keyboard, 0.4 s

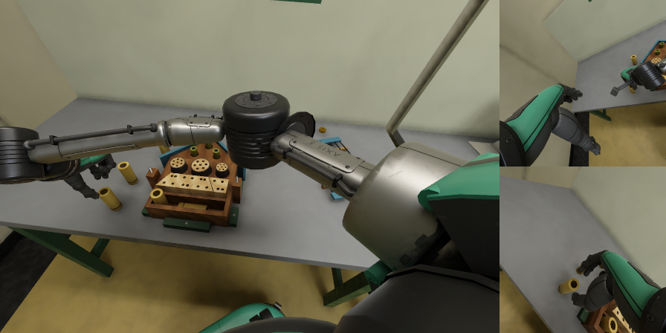R -347 398 290, -1 100 0, -24 -1 97, 43, tips 15 18 124, 24 76 125, 7 76 125, -10 40 66, -21 39 59. L -465 109 90, 0 100 0, 32 0 -95, 96, tips 15 12 123, 21 -106 124, 4 -106 125, -13 -107 122, -28 -104 102. Base. Head -28 43. Camera 505, 3 74 67, 100 -4 0

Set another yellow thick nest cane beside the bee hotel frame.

R> f24 x6 thumb 0 5 0 index -1 -3 0 middle 0 -3 0
